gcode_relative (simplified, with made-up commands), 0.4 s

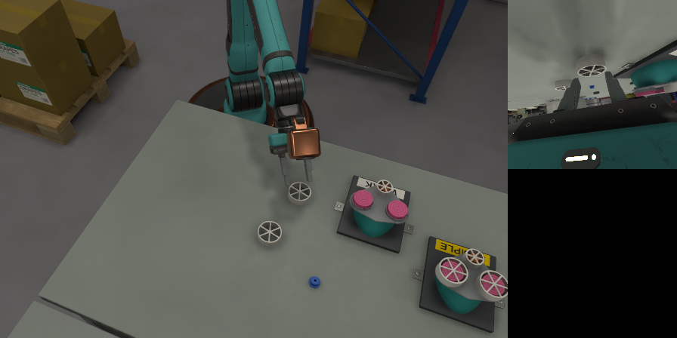R 647 213 48, 67 24 -70, -34 94 0, 46. Camera 1244 164 884, -59 -6 -80, -11 99 0

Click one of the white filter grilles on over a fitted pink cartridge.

G91 G1 X-0.2 Y1.1 Z-0.4 A0.0 B0.0 C0.0 S69.8
